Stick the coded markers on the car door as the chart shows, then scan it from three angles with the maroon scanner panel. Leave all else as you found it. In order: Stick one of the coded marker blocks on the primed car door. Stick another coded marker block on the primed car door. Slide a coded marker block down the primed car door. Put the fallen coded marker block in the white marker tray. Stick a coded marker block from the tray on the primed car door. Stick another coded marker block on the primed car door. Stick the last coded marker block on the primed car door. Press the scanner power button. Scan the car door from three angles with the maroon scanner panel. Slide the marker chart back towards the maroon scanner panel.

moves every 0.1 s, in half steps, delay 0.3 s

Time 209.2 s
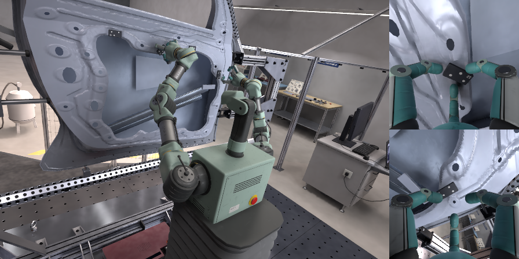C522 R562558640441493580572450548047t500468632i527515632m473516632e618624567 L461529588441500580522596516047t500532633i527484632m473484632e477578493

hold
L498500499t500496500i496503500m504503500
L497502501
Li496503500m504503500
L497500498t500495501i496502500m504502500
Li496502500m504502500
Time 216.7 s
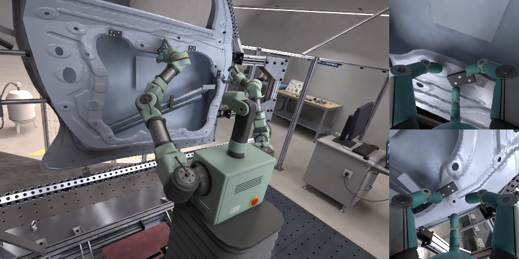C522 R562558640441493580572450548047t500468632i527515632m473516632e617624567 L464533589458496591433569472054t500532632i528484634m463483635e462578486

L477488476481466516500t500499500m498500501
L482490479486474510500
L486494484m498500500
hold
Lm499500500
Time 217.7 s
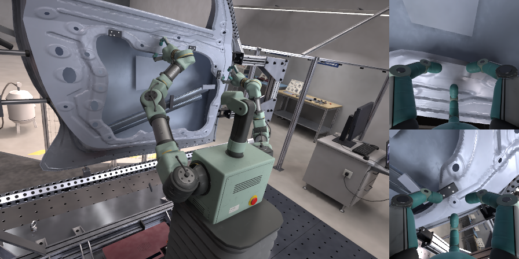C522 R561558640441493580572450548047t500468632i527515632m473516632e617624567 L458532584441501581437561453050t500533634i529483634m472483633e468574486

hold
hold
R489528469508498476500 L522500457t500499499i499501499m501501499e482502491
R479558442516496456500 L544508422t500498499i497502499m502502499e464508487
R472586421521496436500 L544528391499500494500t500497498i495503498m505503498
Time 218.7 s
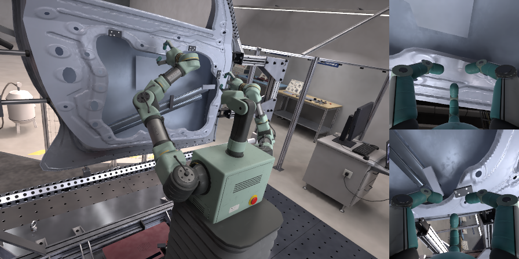C522 R558570631439502579553427543047t500468632i527516632m473516632e626627564 L465536570441502581438562453043t500531633i525486632m475486632e459577483

R454600445525486433500 L450612433495496485500e432580469
R456602446527484434500 L450612433495496485500
R454600445529482435500 L450614436495494485500
R453602447527480434500 L448614439497494486500
R452602451528478437500 L448616444496494488500
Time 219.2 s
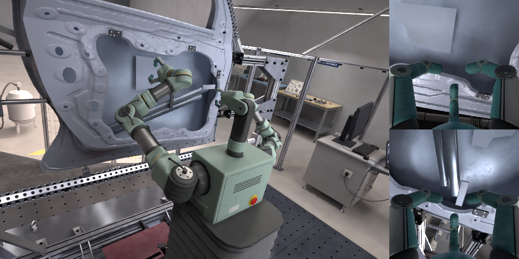C522 R549592618438518576509405530047t500468632i527516632m473516632e634630560 L457557554440510580446568451047t500532633i527484633m473484632e444593479

R452604456528476437500 L447618448494496487500
R452604456528474440500 L450620452493496489500
R452602456529474438500 L451620453493496489500
R452602456528472440500 L453620454492496490500
R453600459530470441500 L453620454492498490500
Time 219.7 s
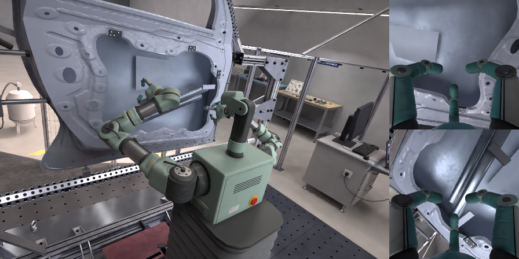C522 R538616607439533572458410506047t500468632i527516632m473516632e633635559 L445584541439518577455572447047t500532633i527484633m473484632e429613466

R453600461530470441500 L454622457490498489500
R455598462532468442500 L453622459490498489500
R455596462531468444500 L453622461489498491500
R456596465531466444500 L454622464489498491500
R456594468531466444500 L456624468488500493500
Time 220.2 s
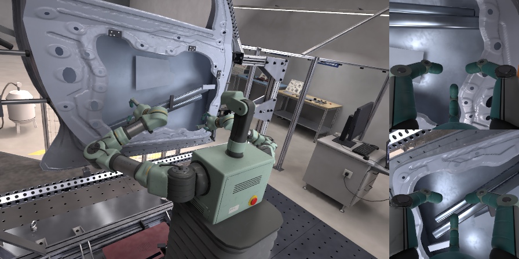C522 R530636600441543568428434479047t500468632i527516632m473516632e628640560 L436607534439526575460572443047t500532633i527484633m473484632e423627455

R459590472531464444500 L458624469488500493500
R459588475531464446500 L457626471486502492500
R460588477531462446500 L458626474486502492500
R462586478530462448500 L458626476485502490500
R466582479530462448500 L462628478483504489500
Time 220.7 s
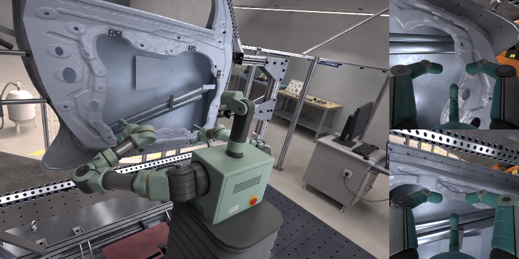C522 R520657593444552565417474450047t500468632i527516632m473516632e620647562 L427634527441536572465569437047t500532633i527484633m473484632e420643438

R475580472530460448500 L468626473480504490500
R487576464530460448500 L477626465479506489500
R502574452530460448500 L494620449479508489500
R514570440530460448500 L511612434480508487500
R525568433530460448500 L528600418480508487500e505502428
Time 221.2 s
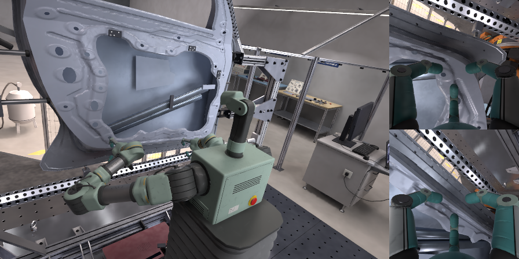C522 R512677588448559562436521426047t500468632i527516632m473516632e611653562 L418664522445549568469563429047t500532633i527484633m473484632e420653419

R531564432529462450500 L537586415481506488500
R526544450521474463500 L529558435485506493500
L518530464
hold
R501500498
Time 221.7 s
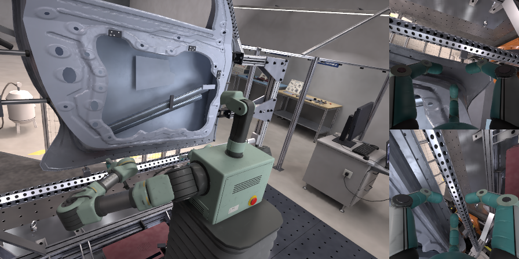C522 R515691578453563561469553421047t500468632i527516632m473516632e611656561 L420685509453562563470556423047t500532633i527484633m473484632e421655407

hold
hold
hold
L503496499
R502498501 L503496502
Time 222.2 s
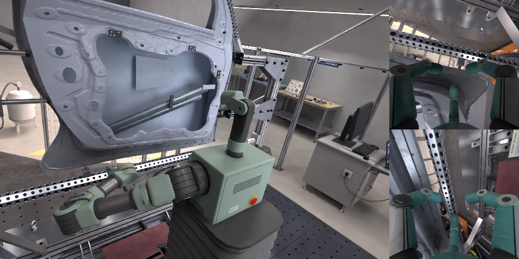C522 R517694574455565561479559422047t500468632i527516632m473516632e610657560 L422689504455565561469553421047t500532633i527484633m473484632e422654403

R501500503
L503496502
hold
hold
hold
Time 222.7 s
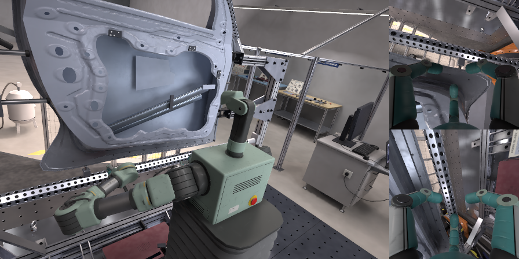C522 R517694575455565561478559422047t500468632i527516632m473516632e610657560 L422689505455565561469553421047t500532633i527484633m473484632e422655404

hold
R501500498 L501500498
R501508498e499512502 L501508498e500512504
R501518498e499522502 L501518498e500522504
R504530498e499534502 L503530499e500536504
R503540499e499544502 L503538499e500544504
R503548499e500550500 L503548499e500552504
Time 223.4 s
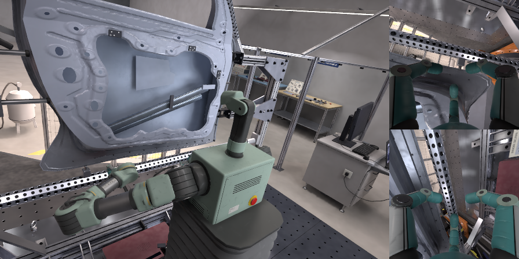C522 R516695575455565561478559422047t500468632i527516632m473516632e610657560 L422689505455565561469553421047t500532633i527484633m473484632e422655404

R501558498e498558499 L501558498e501558503
R501562498e499560497 L501564498e502562501
R501558498e498558499 L501558498e502558501
R501554498e500554500 L504554498e501556503
R501550498e499552502 L504548498e500554504
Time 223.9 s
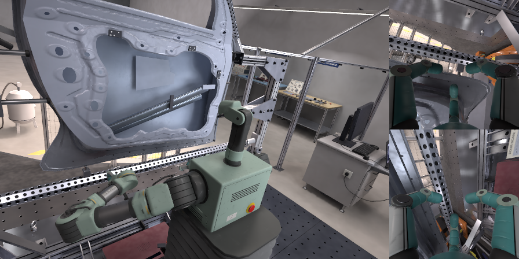C522 R517705575455565561478559422047t500468632i527516632m473516632e610666560 L422700505455565561469553421047t500532633i527484633m473484632e422664404

R501550498e499554502 L503550499e500554504
R501552498e499554502 L501552498e501556503
R501552498e500554500 L501554498e501556503
R501552498e500554500 L501552498e501554503
R503548499e500552500 L501548498e501552503
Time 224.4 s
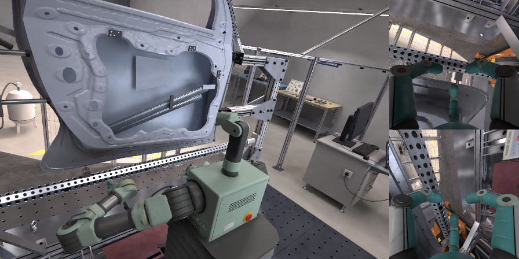C522 R517717575455565561478559422047t500468632i527516632m473516632e610678560 L423712505455565561469553421047t500532633i527484633m473484632e422676404

R503546499e499550502 L501546498e500552504
R503550499e499552502 L501548498e501554503
R501550498e499554502 L503550499e500554504
R501550498e497554501 L503550499e500554504
R501552498e497554501 L503552499e500554504
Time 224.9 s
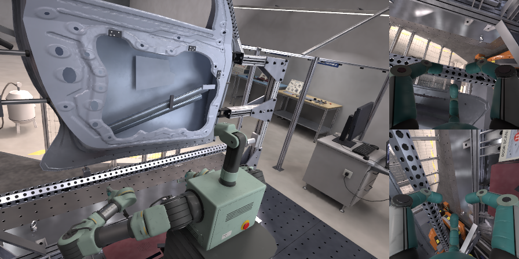C522 R517728575455565561478559422047t500468632i527516632m473516632e610689560 L422723505455565561469553421047t500532633i527484633m473484632e422687404

R501550498e499554502 L501550498e501554503
R501552498e500554500 L501552498e501556503
R501550498e500552500 L501548498e501554503
R501548498e499550502 L501548498e501552503
R501548498e499550502 L503548499e501552503
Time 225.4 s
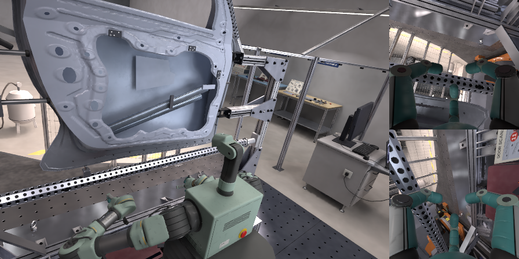C522 R517740575455565561478559422047t500468632i527516632m473516632e610702560 L422735505455565561469553421047t500532633i527484633m473484632e422700404

R501546498e499550502 L503546499e500552504
R501550498e500552500 L501550498e501554503
R501550498e500552500 L501548498e501552503
R501548498e500550500 L501548498e501552503
R501548498e500550500 L501546498e501550503
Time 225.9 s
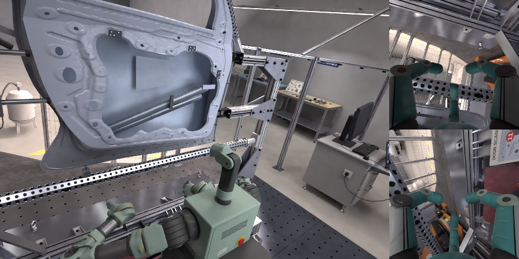C522 R517750575455565561478559422047t500468632i527516632m473516632e610711560 L423745505455565561469553421047t500532633i527484633m473484632e422709404

R503546499e500550500 L501546498e500550504
R503548499e500552500 L503548499e500552504
R502548501e499552502 L503548499e498552503
R501546498e498552503 L503546499e498552503
R500540500e497548505 L501540498e497550505
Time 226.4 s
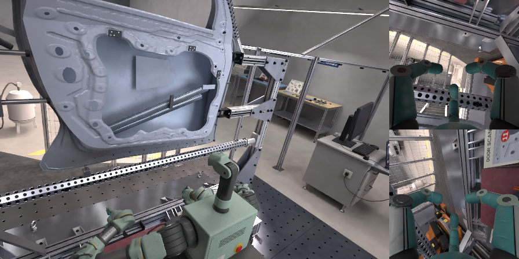C522 R517761575455565561478559422047t500468632i527516632m473516632e610721560 L422755505455565561469553421047t500532633i527484633m473484632e422719404

R501530498e498540503 L501532498e498540503
R501520498e499526502 L501520498e498528503
L500508500
hold
hold
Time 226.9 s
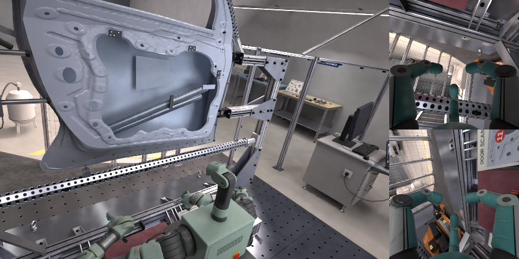C522 R517770575455565561478559422047t500468632i527516632m473516632e610733560 L423764505455565561469553421047t500532633i527484633m473484632e421730404

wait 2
R482540491484502495500
R462580481467506489500
R444614469454510483500
R438620459449514480500
R440616449448514477500
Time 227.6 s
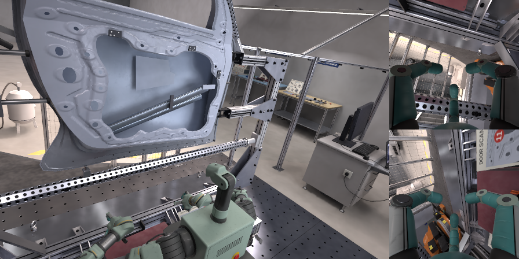C522 R516771574455566561479558421047t500468632i527516632m473516632e610733560 L422765505455565561469553421047t500532633i527484633m473484632e421731404

R442612438448514474500
R443604429449514473500
R445598421450516471500
R448588413451518469500
R454582412454518469500
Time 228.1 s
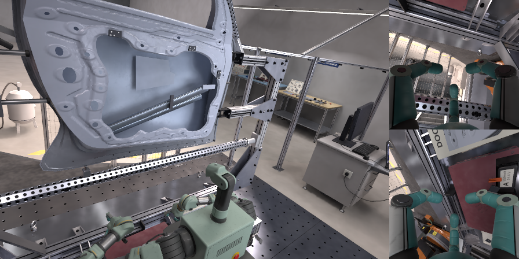C522 R505796566471588537477531408047t500468632i527516632m473516632e591741558 L422765505455565561469553421047t500532633i527484633m473484632e421731404

R463584423463514472500
R475588442473510479500
R489570465485506486500
hold
hold
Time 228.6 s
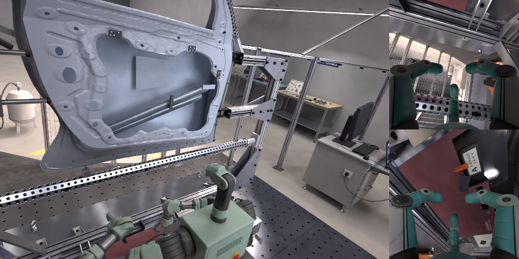C522 R495816548494600506470504405047t500468632i527516632m473516632e567746551 L422765505455565561469553421047t500532633i527484633m473484632e421731404

hold
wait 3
R501498503
hold
hold
hold
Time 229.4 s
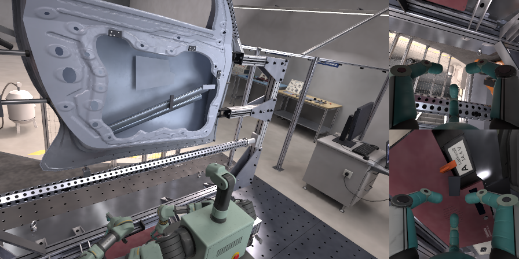C522 R493825543500600500467500405047t500468632i527516632m473516632e562750546 L422765505455565561469553421047t500532633i527484633m473484632e421731404

hold
R499534497501502503500
R499568494
R501584494
R502568497
R501544498
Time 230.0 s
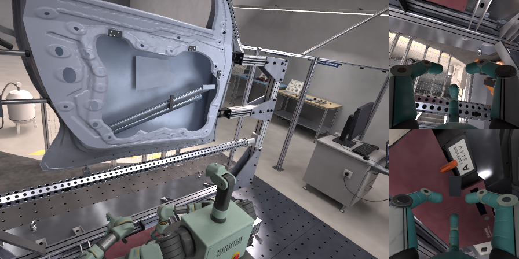C522 R493827544500600500467500406047t500468632i527516632m473516632e561750545 L422765505455565561469553421047t500532633i527484633m473484632e421731404

R502526501
R501512498
R503504499500502500500
hold
hold
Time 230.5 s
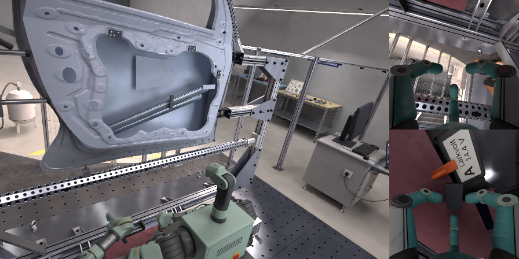C522 R493840543499600500467500406047t500468632i527516632m473516632e559756539 L422765505455565561469553421047t500532633i527484633m473484632e421731404

hold
Rt500504500i496498500m504497500
hold
Ri496498500
Rt500506500i496498500m504498500
Ri496498500m504498500
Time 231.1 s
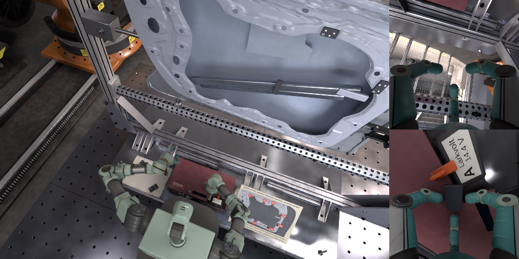C558 R545937390500600500402500480045t500469632i526515632m474516632e575852331 L475861430529565571417553485047t500532633i527484633m473484632e389827378

Ri496498500m504498500
Rt500498500i501500500m504498500
Rm504498500
Rt500501499i498498499m501499499
Rt500503499i495497498m502499498
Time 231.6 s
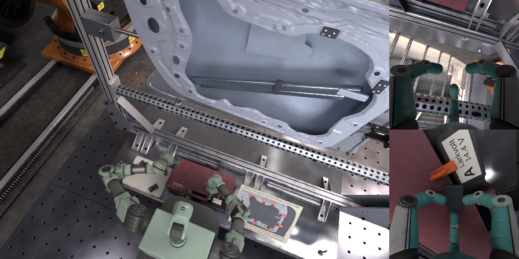C558 R545936390500600500402500480033t500475633i521513633m480512632e575852331 L475861430529565571417553485047t500532633i527484633m473484632e389827378

hold
Rt500503499m502499499
R500492500
R500484500
R500466500t500504498i496496498
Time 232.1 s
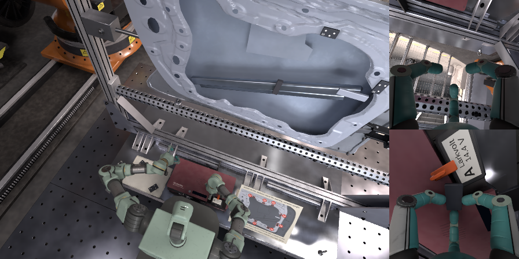C558 R545936390500600500402500480031t500475633i520513632m482510631e575852331 L475861430529565571417553485047t500532633i527484633m473484632e389827378

R501446497
R501418497
R501392497
R502396499i497495498
R502430499
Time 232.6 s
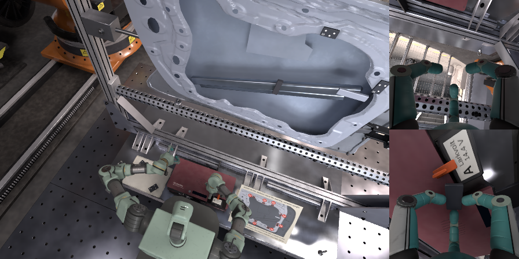C558 R544931390500600500402500480030t500475633i520513632m483510631e579850331 L475861430529565571417553485047t500532633i527484633m473484632e389827378

hold
hold
R499496498
hold
hold
